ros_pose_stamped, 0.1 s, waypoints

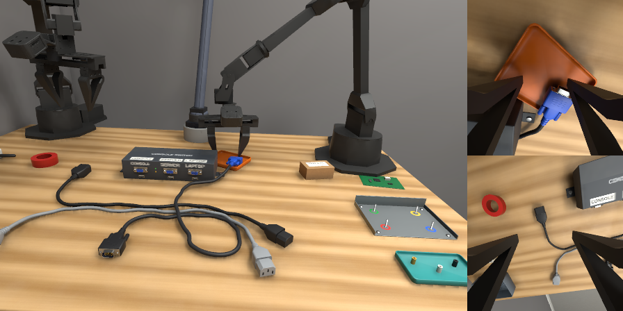R 348 -156 172, -2 -4 -100, 2 100 -4, 66. L 171 137 22, 5 2 -100, -31 95 1, 54. Camera 880 301 310, -91 -19 -37, -21 98 3
right_pose: {position: {x: 0.3476, y: -0.1564, z: 0.1716}, orientation: {x: -0.012, y: -1.000, z: 0.021, w: 0.010}}
right_gripper: {position: 0.0660}
left_pose: {position: {x: 0.1707, y: 0.1373, z: 0.0222}, orientation: {x: -0.155, y: 0.988, z: 0.008, w: 0.027}}
left_gripper: {position: 0.0539}

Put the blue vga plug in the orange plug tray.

right_pose: {position: {x: 0.3477, y: -0.1560, z: 0.1714}, orientation: {x: -0.011, y: -1.000, z: 0.020, w: 0.007}}
left_pose: {position: {x: 0.1706, y: 0.1373, z: 0.0222}, orientation: {x: -0.155, y: 0.988, z: 0.009, w: 0.027}}
